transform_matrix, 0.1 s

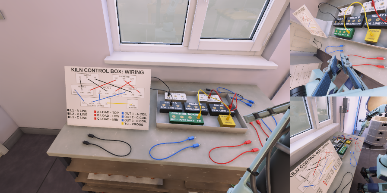R 373 -202 217, 15 67 -73, 55 -67 -50, 17. Base. Camera 5 142 588, 77 6 -63, 8 -100 0
matrix: 0.824 0.545 0.154 0.373 0.321 -0.673 0.666 -0.202 0.467 -0.499 -0.730 0.217; gripper: 0.017
base: 0.000 0.000 0.000

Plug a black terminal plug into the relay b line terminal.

matrix: 0.950 0.306 0.066 0.362 0.182 -0.710 0.680 -0.138 0.255 -0.634 -0.730 0.221
